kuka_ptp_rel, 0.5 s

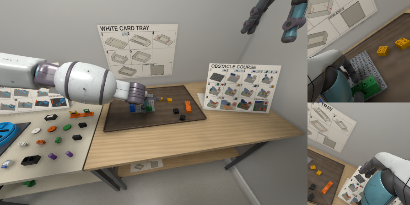R joints 134 63 -55 119 -94 106 -129, 600 -296 468, 0 0 -100, 100 0 0, 119, tips 21 -14 152, 30 130 154, 6 130 155. L joints 134 39 -117 119 43 -70 102, 730 80 36, 9 -1 -100, -99 -11 -9, 13, tips 25 -34 133, 26 -80 136, 8 -56 78. Torso joints 347. Base. Head 2 41. Camera 245 3 505, 75 2 -66, 3 -100 0

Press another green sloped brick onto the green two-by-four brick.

L: PTP_REL {A1 -0.11, A2 0.43, A3 0.02, A4 0.42, A5 -0.27, A6 -0.12, A7 0.00}
L: GRIP(0.0)
L: SET_thumb({thumb_x 0.4, thumb_y 1.1, thumb_z 1.3})
L: SET_index({index_x 0.3, index_y 0.8, index_z -1.0})
